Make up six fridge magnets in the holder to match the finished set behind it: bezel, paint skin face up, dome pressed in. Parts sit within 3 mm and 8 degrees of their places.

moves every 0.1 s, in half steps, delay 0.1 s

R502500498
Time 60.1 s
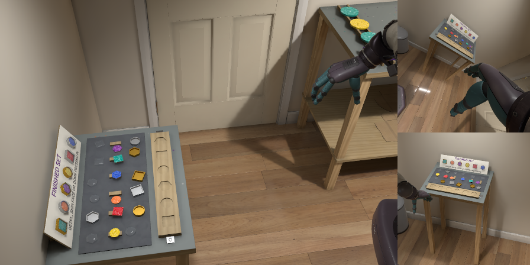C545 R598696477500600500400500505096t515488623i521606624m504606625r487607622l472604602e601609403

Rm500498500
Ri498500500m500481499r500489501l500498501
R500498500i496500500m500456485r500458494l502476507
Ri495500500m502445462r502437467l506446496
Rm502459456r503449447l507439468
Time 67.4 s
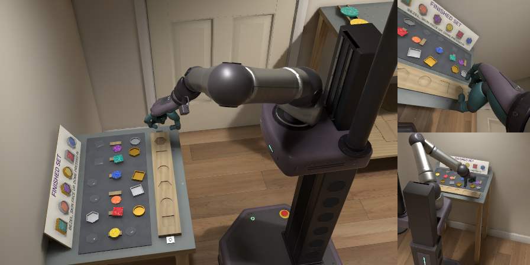C545 R468746497500600500401500512024t516520606i517574607m506544575r490540566l479539559e517644430

R434562408500510502500
R436560408498510502500
R439558414498508500500
R445552421500508500500
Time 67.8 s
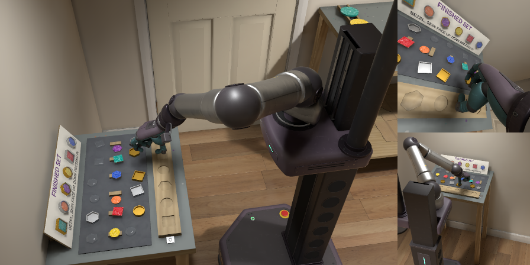C545 R457757480500600500401500517024t516520606i517574607m506544575r490540566l479539559e521652420

R457540441500506500500
R472526458500504502500
R486516480
R495508493
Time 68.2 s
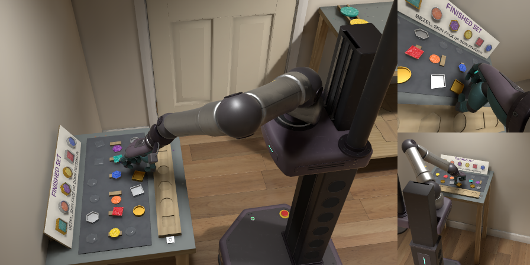C545 R449764470500600500402500520024t516520606i517574607m506544575r490540566l479539559e522656417

hold
R500502502
hold
hold
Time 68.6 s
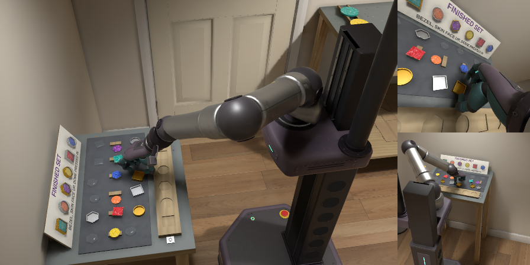C545 R449765469500600500402500521024t516520606i517574607m506544575r490540566l479539559e522657417

R502498502
hold
hold
R503496504
R505496503
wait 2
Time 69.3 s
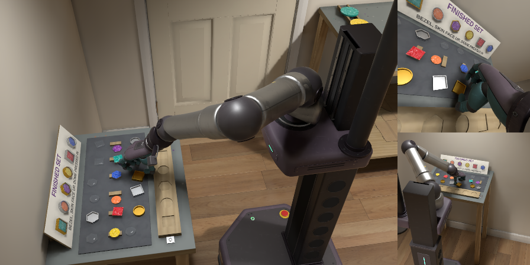C545 R449765469500600500402500520024t516520606i517574607m506544575r490540566l479539559e522657417

hold
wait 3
R498510509
R494522513500502500500
R494530513
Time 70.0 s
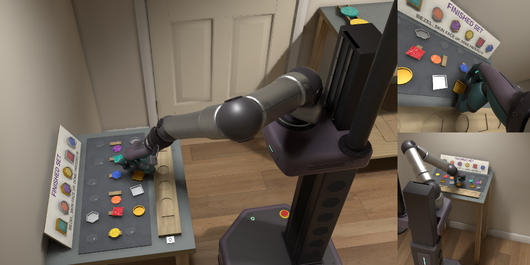C545 R449765470500600500402500520024t516520606i517574607m506544575r490540566l479539559e522658416

R498530509
R501524504
R502518502
hold
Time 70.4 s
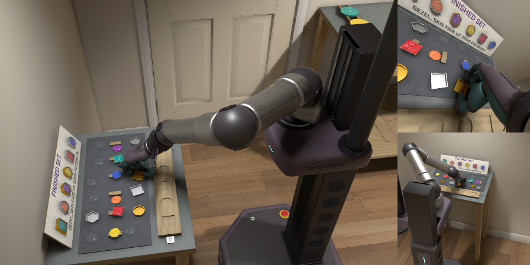C545 R448770471500600500402500521024t516520606i517574607m506544575r490540566l479539559e520663416

hold
hold
Rt501504500i500496500
hold
Ri500496500
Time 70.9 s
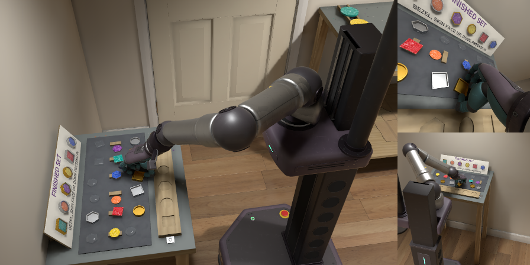C545 R448771471500600500402500521024t516520606i517573607m506544575r490540566l479539559e519664416

Rt500503500i500496500
Rt500498500i500500501
Rt500501499i500498499m500500498r500500499
R500496502m500500497r500500497l500500498
R502488502t500503499i500497499m500500497l501500497
R507474495500498500500m500500497r500500497
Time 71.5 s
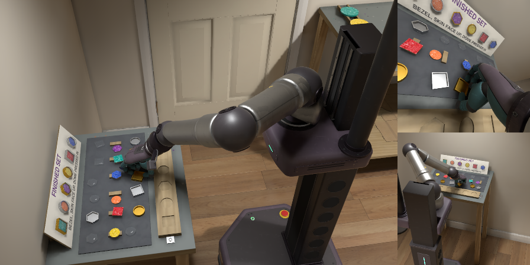C545 R448771471500600500402500521019t517523606i517570607m506544573r490540565l479539559e519664416

R515458481500494500500t500502500m500500497r500500497l501501497
R530452454502490500500m500500497
R547452422504484499500i501496499m500500497r500501498
R563462399504478499500e595450464
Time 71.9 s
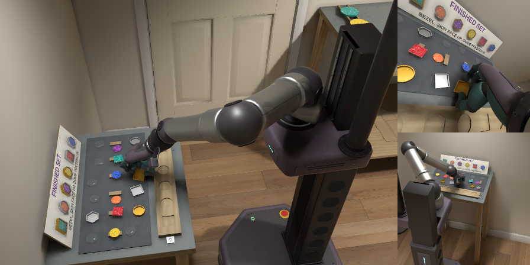C545 R450767469500600500402500519019t517523606i517570608m506544570r490540561l479539555e524658415

R569474388504474499500t500503499m500500498r500501498l500501499e605460460
R571486387504474499500e603472465
R570494385504474499500e604480469
R567498390506476499500e599484474
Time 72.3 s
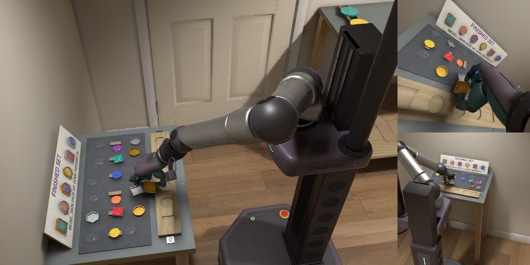C545 R460761452500600503400500507019t517523607i517570608m506544567r490541560l479540554e541651408

R564500395504476499500e592486481
R553504413504480499500e573492487
R539510438502486500500e551502489
R524512463500492500500e529508491
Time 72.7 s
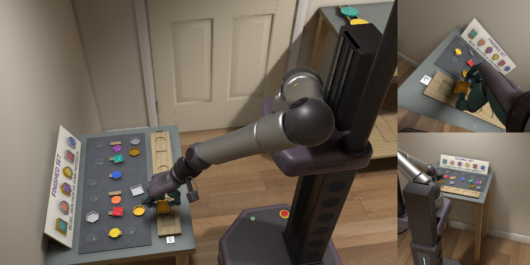C545 R471760432499600506400500492019t517523607i517570608m506544566r490541559l479541553e557649405

R513512483500496500500e513512492
R506508497e505508495
Re502504498
hold
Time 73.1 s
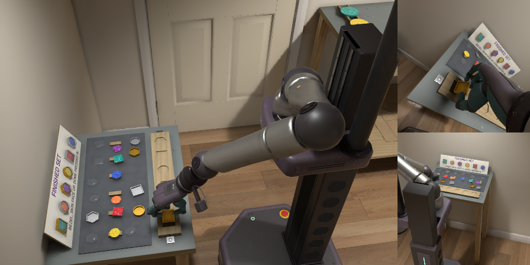C545 R476763426499600507401500487019t517523607i517570608m506544566r490541559l479541553e561650403

hold
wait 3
R502502491
R503504485
R503508485
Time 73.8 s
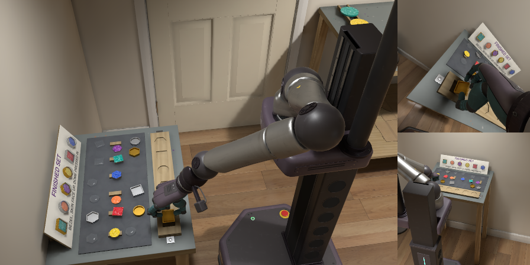C545 R476763426499600507401500487019t517523607i517570608m506544566r490541559l479541553e561651403

R501510494
hold
R501506504
R501504508
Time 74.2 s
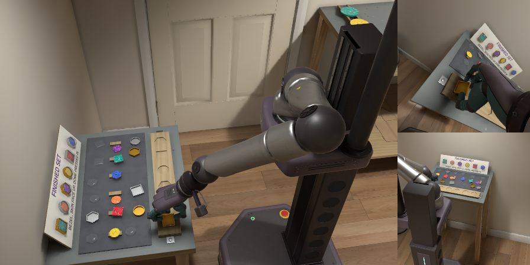C545 R476765424499600507401500487019t517523607i517570608m506544566r490541559l479541553e562652402

R502504510
R500504512
R501506514
R499506514
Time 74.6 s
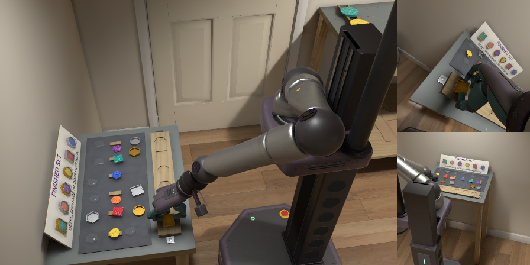C545 R476766425499600507401500487019t517523607i517570608m506544566r490541559l479541553e561654402

R500506512
R499504508
R501502506
hold
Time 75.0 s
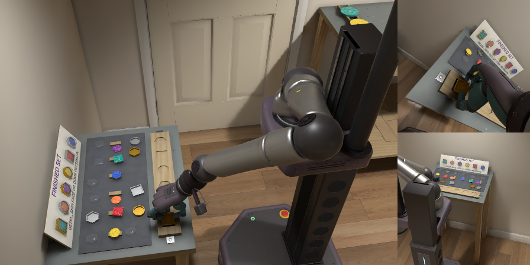C545 R475767426499600507401500487019t517523607i517570608m506544566r490541559l479541553e561656401

hold
R502498498
R503500495
R503502495
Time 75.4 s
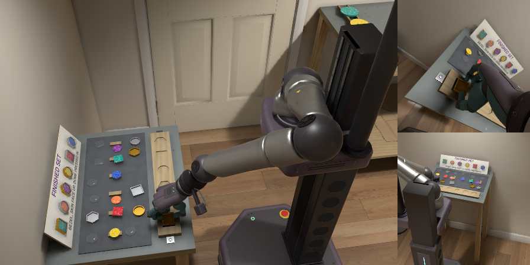C545 R475767426499600507401500487019t517523607i517570608m506544566r490541559l479541553e561657401

R502506500
R500506502
R501506504
R501506504
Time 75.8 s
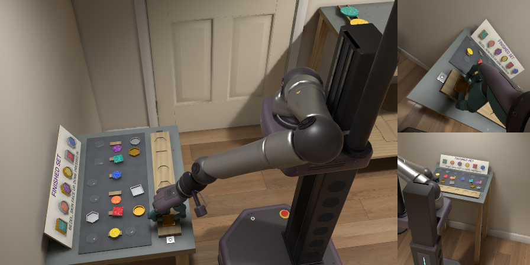C545 R475768426499600507401500487019t517523607i517570608m506544566r490541559l479541553e561657400

hold
R501502504
Ri500497500
Rt501502499m500500501r500500501
Rl500500501
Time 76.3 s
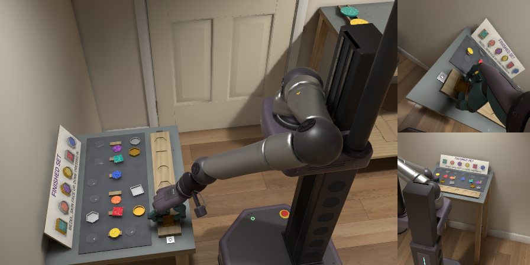C545 R475769426499600507401500487019t517523607i517570608m506544566r490541559l479541553e561659400

hold
Rt500502499i500498499
Rt500501500i500499500
Rt500499500i500501500l500500499
Rt500496500i500503500
Rt499496500i499504500
Ri499504500l500500501
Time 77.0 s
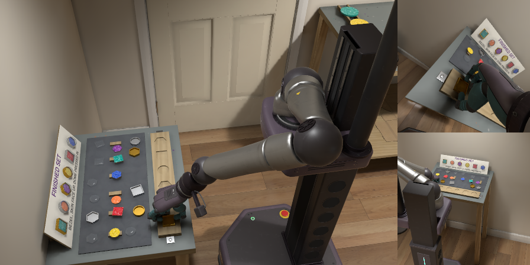C545 R475769426499600507401500487019t517523607i517570608m506544567r490541560l478541554e561659400

R502498502m500500503r500500502
Ri500501500m500500505r500500503l500500503
R502496502t500501500m500500505r500501503l500500502
R502488502m500500504r500500502
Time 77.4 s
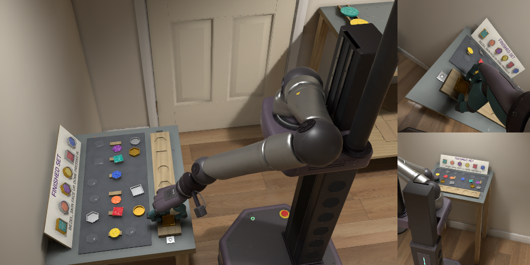C545 R475769426499600507401500487025t517519607i516574608m506544570r490541562l478541555e561659400

R501478506r500500502l500500502
R495472519500498500500
R485472539498494500500r500500502e475486509
R471482574498490500500r500499502l501498502e446512506
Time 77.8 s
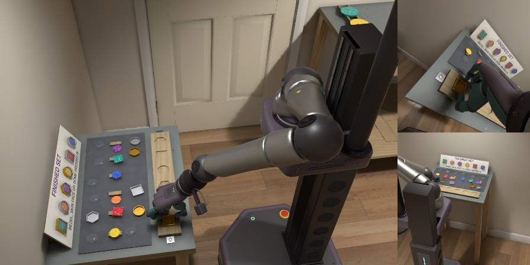C545 R475766427499600507401500486024t517520607i516574608m506544574r490541564l478541558e561656401

R460492605498486500500
R452498625498484498500l501499501
R451498631496484499500
R451498633496484499500
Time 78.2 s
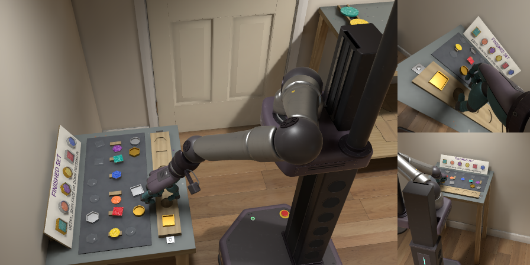C545 R469764442499600506402500479024t517520607i516574608m506544574r490540566l479539560e549661402

R451498633496484499500
R451498633498482500500
R451498633496482501500
R451498633496482501500
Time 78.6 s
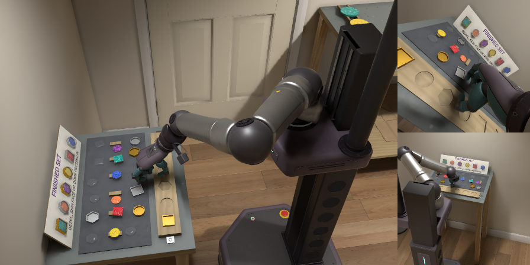C545 R460764465499600504405501469024t517520607i516574608m506544574r490540566l479539559e525668411

R452498635496484499500e384536609
R451498633498484498500e398536610
R451500631498484498500e408538619
R454500624498484500500e422532618
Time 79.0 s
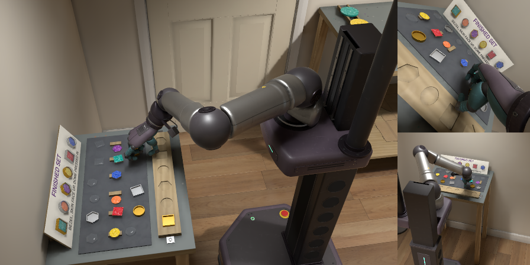C545 R450764488500600502409501459024t517520607i516574608m506544574r490540566l479539559e504674428

R458502615498484500500e434530618
R470506589498488500500e454522594
R481510561498492500500e471522564
R489512530
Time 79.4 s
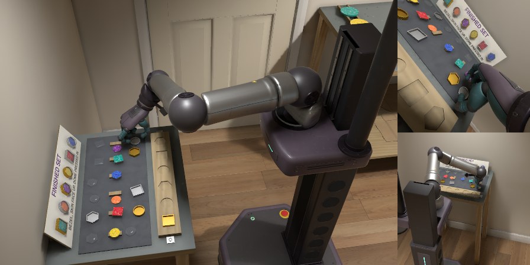C545 R443765507500600501413501451024t517520607i516574608m506544574r490540566l479539559e492679448

R496510513
hold
hold
hold
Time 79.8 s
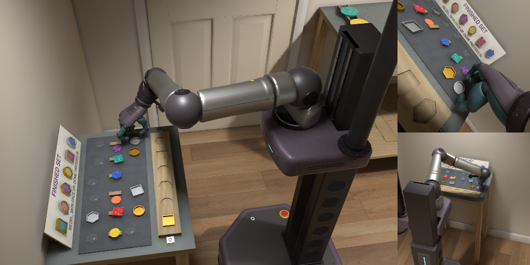C545 R441767511500600500414500449024t517520607i516574608m506544574r490540566l479539559e490681452

hold
hold
R500500498
hold
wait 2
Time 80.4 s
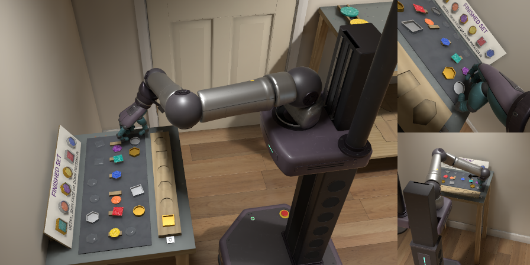C545 R441767511500600500414500450024t517520607i516574608m506544574r490540566l479539559e490681452

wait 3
R502514500
R504528499
R504534499
R502526502
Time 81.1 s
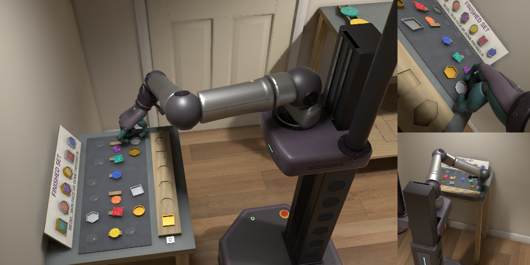C545 R441770511500600500414500450024t517520607i516574608m506544574r490540566l479539559e490683452

hold
R502506500
hold
Rt501505500i501495500
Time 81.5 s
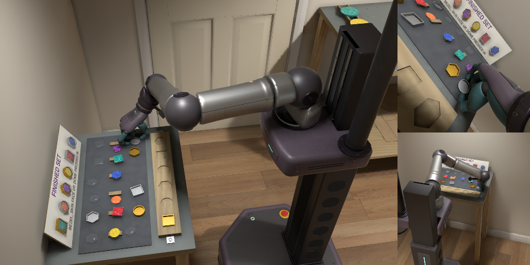C545 R441773511500600500414500450024t517520607i516574608m506544574r490540566l479539559e490684453

hold
Ri500495500
Rt500499499i500499499
Rt499501498i500497498m500500498r500500498l500500498
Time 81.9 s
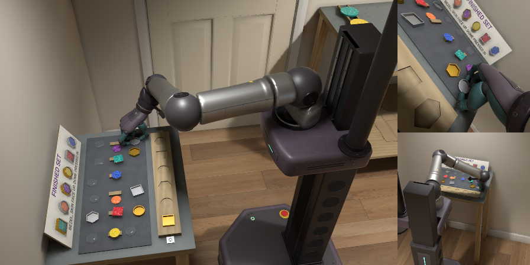C545 R441773511500600500414500450019t517523607i517571608m506544574r490540566l479539559e490684453

Rt499502499m500500497r500500497
R502496502m500500497l500500497
R502490502t500503500i500497500m500500497r500500497
R502480500m500500497r500500497l500500498
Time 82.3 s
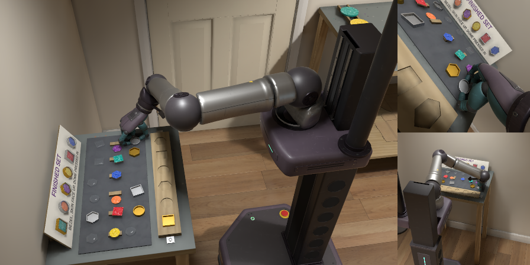C545 R441773511500600500414500450019t516523606i517570607m506544571r490540563l479539557e490684453

R507466484m500500497l500501498e510480476
R518454464502500502500i501496499m500500497r499501498e520470454
R532452433505500503500e538464418
R545456404507500503500e556460394
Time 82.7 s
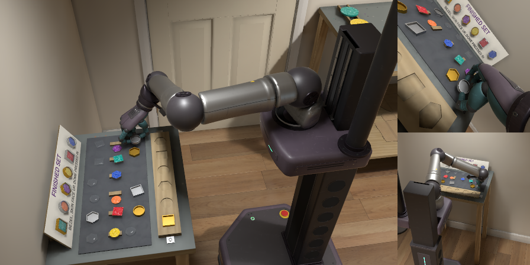C545 R442768508500600500414500450019t516523607i517570608m506544567r490540561l479540555e491681450

R554470386507500503500i500497499r500501498l500500499e570464383
R557482380507500503500e581468385
R557492380507500505500e591474388
R557496380507500505500e600476394
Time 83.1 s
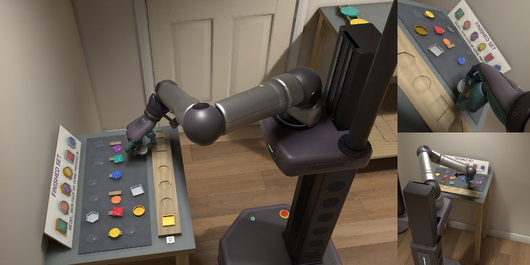C545 R452762488497600505414500450019t516523607i517570608m506544566r490542559l478540554e502675431

R557498380507500505500e611478398
R557498382507500503500e621478405
R557500382509500502500
R557500382507500503500
